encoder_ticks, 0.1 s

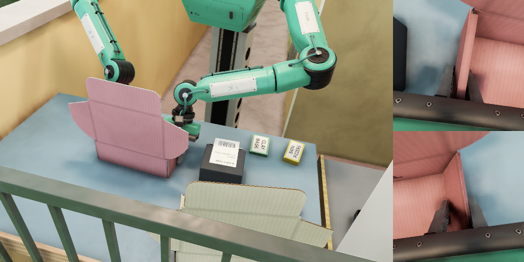R joints 91 18 -124 84 68 -46 72, 693 -82 823, 40 6 -92, 16 -99 1, 32. L joints 67 30 -92 91 46 -71 79, 655 132 800, 38 5 -92, 16 -99 1, 19. Torso joints 666. Base. Camera 1261 472 1461, -71 -32 -62, -45 89 6
3078,2256,633,2998,2817,1529,2867,32,2806,2390,1000,3078,2575,1246,2945,19,666,0,0,2048

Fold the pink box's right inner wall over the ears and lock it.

3059,2263,633,2988,2794,1541,2869,22,2794,2386,988,3067,2541,1260,2960,19,665,0,0,2048
